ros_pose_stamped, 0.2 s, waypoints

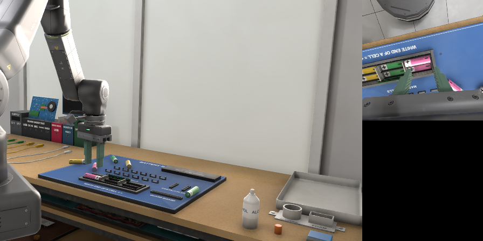R 434 233 70, 0 0 -100, -28 96 0, 45. Base. Camera -28 -804 368, 61 78 -14, 79 -61 5
pose: {position: {x: 0.4337, y: 0.2326, z: 0.0703}, orientation: {x: 0.141, y: -0.990, z: 0.000, w: 0.000}}
gripper: {position: 0.0448}
base: {forward: 0.0000, left: 0.0000, turn_left: 0.000}

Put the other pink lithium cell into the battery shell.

pose: {position: {x: 0.4572, y: 0.2829, z: 0.0706}, orientation: {x: -0.046, y: -0.999, z: 0.000, w: 0.000}}
gripper: {position: 0.0768}
base: {forward: 0.0000, left: -0.0001, turn_left: 0.000}
